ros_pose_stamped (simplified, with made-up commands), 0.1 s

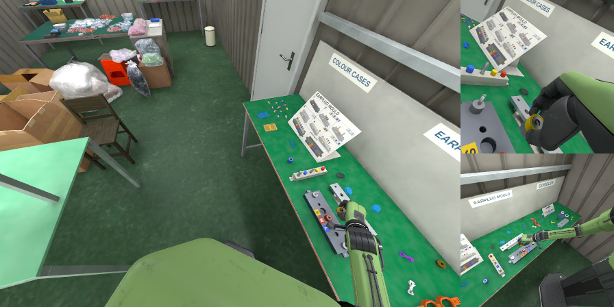R 485 -354 132, 33 -9 -94, 91 -22 34, 20, tips 15 30 124, 24 64 125, 6 66 125, -10 43 55. Base. Camera 117 27 832, 54 23 -81, 39 -92 0
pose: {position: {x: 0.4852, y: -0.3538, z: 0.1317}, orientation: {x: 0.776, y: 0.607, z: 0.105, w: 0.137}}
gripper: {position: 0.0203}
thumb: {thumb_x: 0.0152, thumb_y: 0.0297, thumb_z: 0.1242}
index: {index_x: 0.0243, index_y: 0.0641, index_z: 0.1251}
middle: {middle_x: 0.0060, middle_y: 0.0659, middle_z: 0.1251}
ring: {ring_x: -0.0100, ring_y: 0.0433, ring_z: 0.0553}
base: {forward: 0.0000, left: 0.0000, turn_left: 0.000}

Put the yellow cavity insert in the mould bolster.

pose: {position: {x: 0.4892, y: -0.3453, z: 0.1242}, orientation: {x: 0.795, y: 0.590, z: 0.082, w: 0.112}}
gripper: {position: 0.0053}
thumb: {thumb_x: 0.0175, thumb_y: 0.0468, thumb_z: 0.1192}
index: {index_x: 0.0227, index_y: 0.0565, index_z: 0.1231}
middle: {middle_x: 0.0058, middle_y: 0.0590, middle_z: 0.1227}
ring: {ring_x: -0.0099, ring_y: 0.0433, ring_z: 0.0552}
base: {forward: 0.0000, left: 0.0000, turn_left: 0.001}
